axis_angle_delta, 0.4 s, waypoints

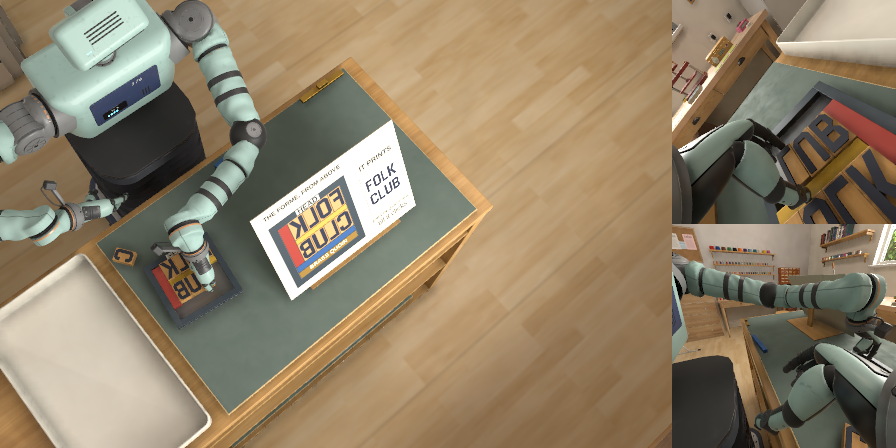R 261 -172 151, -50 50 -71, 70 71 0, 41, tips 13 2 104, 12 76 105, 5 37 62. L 540 -112 50, -17 2 -99, -98 10 17, 37, tips 12 -5 104, 12 -74 105, 5 -36 61. Base. Camera 1060 -242 1814, -23 25 -94, 64 77 6

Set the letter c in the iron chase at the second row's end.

right position: 0.0 0.0 0.0; gripper: 4.1; thumb: 0.0 0.0 0.0; index: 0.0 0.0 0.0; middle: 0.0 0.0 -0.1
left position: -0.2 0.0 0.0; rotation: 0.66 0.75 0.02 0.2; gripper: 3.7; thumb: 0.0 0.0 0.0; index: 0.0 0.0 0.0; middle: 0.0 0.0 0.0
base: 0.0 0.0 0.0
